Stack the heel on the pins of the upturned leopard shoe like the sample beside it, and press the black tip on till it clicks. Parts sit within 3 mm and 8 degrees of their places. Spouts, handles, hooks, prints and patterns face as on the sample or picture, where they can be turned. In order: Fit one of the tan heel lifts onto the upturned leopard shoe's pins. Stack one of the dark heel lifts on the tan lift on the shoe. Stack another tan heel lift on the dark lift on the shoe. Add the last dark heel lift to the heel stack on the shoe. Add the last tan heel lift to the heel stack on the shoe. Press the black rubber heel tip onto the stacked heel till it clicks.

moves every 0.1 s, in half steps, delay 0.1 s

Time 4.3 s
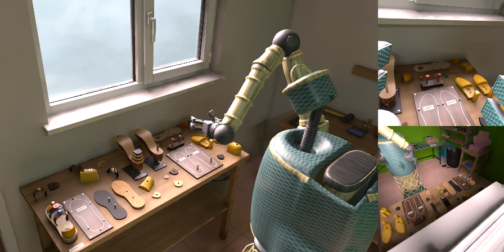C531 R532695584465528590594514532112e613593592

hold
B502500504
B507500515
B514500530
R494502501 B520501543
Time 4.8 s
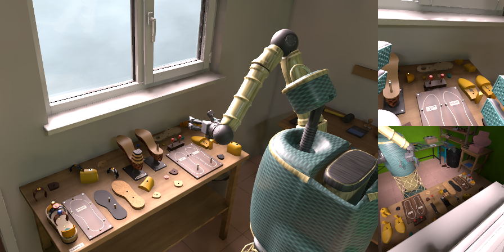C531 R529694582463527589593515535112e611593592

B525501555
R497500497 B529502563
B533502570
B534502572
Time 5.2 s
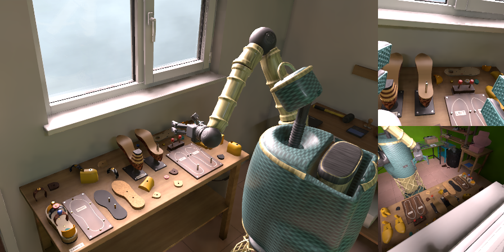C531 R506695570448528581585515550112e588593594

B534502572
B532502568
B529502561
B524501551
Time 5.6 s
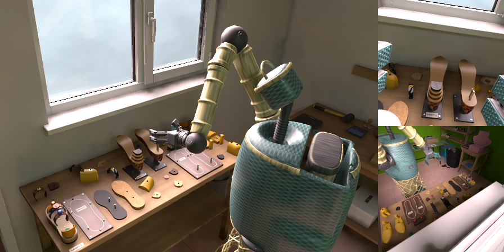C531 R482695551432528568573514567112e557593591

B518501538
B512501525
R504498501 B506500511
hold
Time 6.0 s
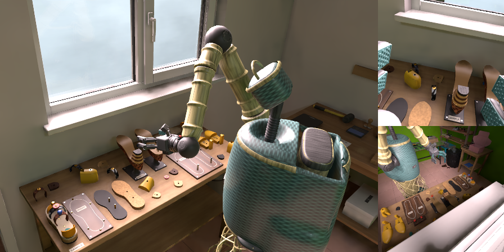C531 R472695540426528561566514574112e540593586

hold
hold
hold
R492508506500500500460
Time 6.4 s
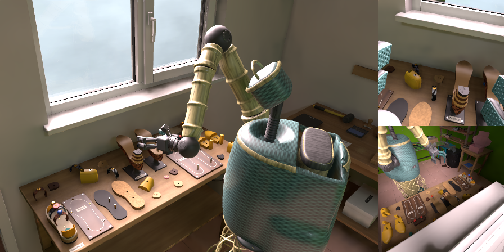C531 R472695540426528561566514574112e539593587

R485518516500500500460
R468536530498500499460
R452552543497502495473
R442564556494502492500
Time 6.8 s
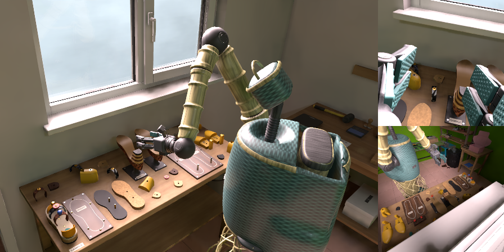C531 R467700545426529561566514574067e536596588

R435568561490502490500
R433570564487502487500
R431568565485504483500
R430566567484504479500
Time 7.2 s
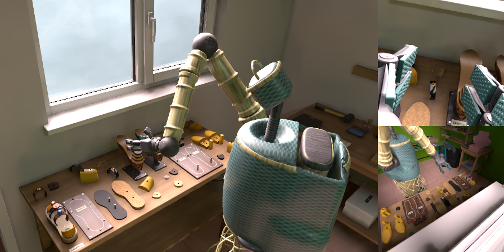C531 R453715558431539560569514571067e527605600

R429562566482504478500
R426560569479506478500
R425556570479506478500
R422550573481506476500
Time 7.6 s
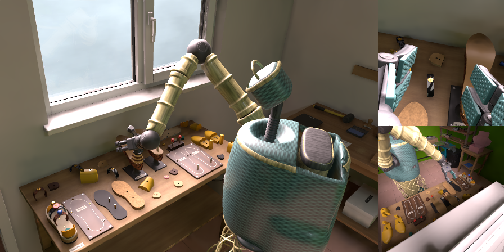C531 R437728572441558557575511566067e521617616

R420540576482506478500
R416530578482506478500
R414524577482506478500
R416526578484506479500
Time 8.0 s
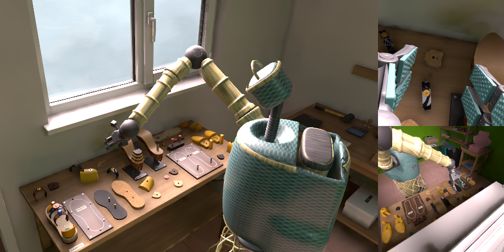C531 R419737589456574551579506560067e518629630

R418538575485506483500
R426556569490506487500
R436572559492504491500
R454580540495502493500
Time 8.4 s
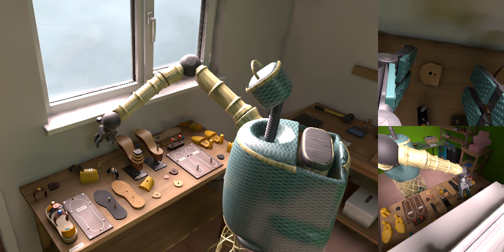C531 R403747604469583546583500556067e513643636

R473580524
R487560510
R494538501
R500516497
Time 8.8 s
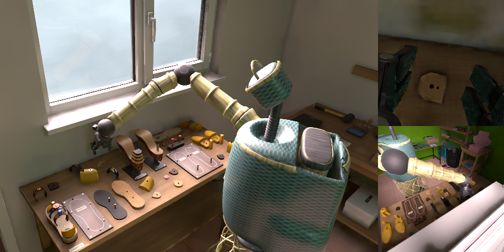C531 R397763609471585544583500556068e506655636

hold
hold
hold
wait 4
R500512500
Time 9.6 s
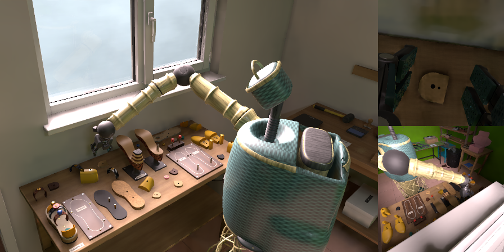C531 R397763609470585544583500556068e505656636

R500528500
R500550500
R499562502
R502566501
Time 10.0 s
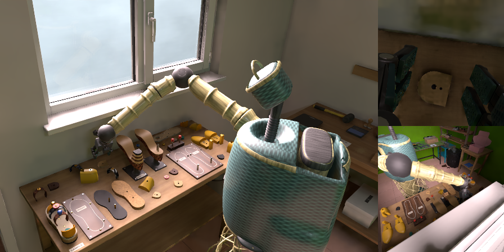C531 R397771609471585544583500556067e504659636

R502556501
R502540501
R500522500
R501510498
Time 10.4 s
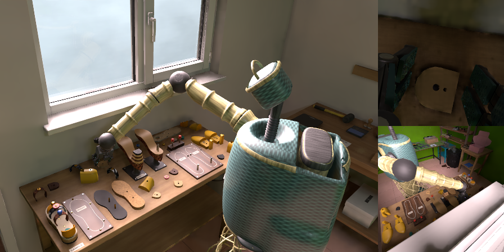C531 R397782610471585544583500556068e501666635

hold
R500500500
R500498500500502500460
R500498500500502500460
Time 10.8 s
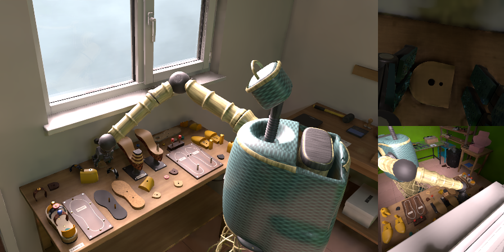C531 R397783609471585544583500556068e500666635

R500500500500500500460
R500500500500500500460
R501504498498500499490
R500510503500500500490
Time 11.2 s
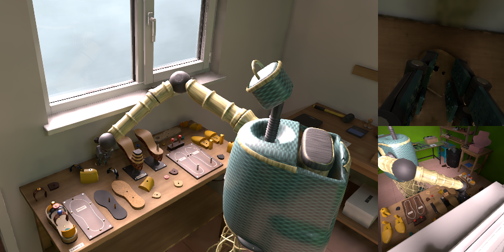C531 R397782609471585544583500555015e501666635

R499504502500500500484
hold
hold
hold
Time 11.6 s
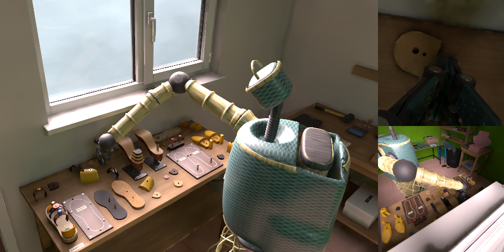C531 R397782609471585544583500555000e500667635

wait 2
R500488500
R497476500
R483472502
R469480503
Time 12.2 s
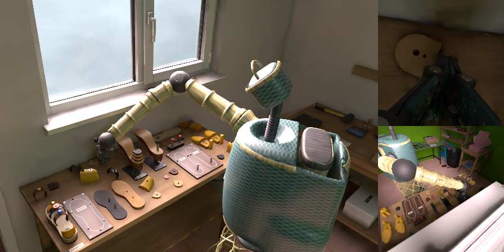C531 R397780610471585544583500555000e501665635

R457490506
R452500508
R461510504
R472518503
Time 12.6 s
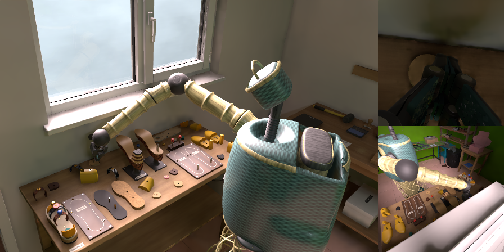C531 R388778611471585544584500555000e498668632

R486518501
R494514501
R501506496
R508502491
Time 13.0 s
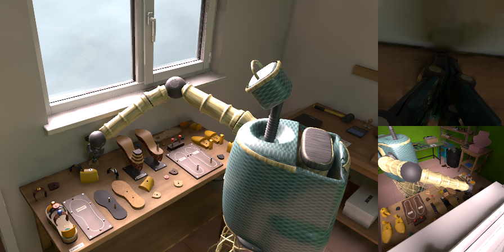C531 R384781611471585544583500555000e496672630

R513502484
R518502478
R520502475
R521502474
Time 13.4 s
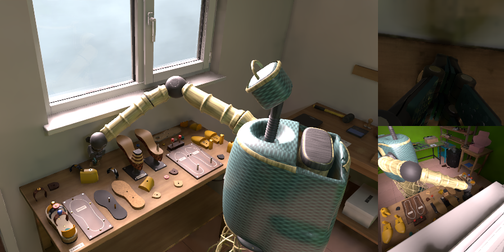C531 R387781608470585544583500555000e496671630

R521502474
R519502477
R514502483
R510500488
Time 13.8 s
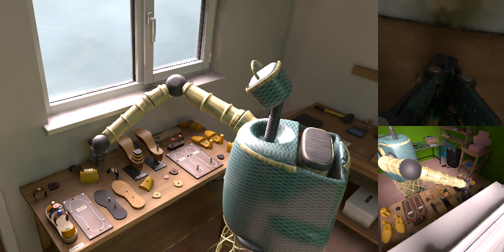C531 R391781603470585544583500555000e496668629

R506492492
R503482497500500500540
R500464500500502500540
R500454500500502500540
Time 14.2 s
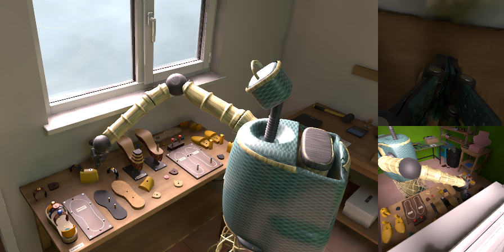C531 R392780601470585544583500555002e497667629

R500458500500500500540
R500472500500500500525
hold
hold
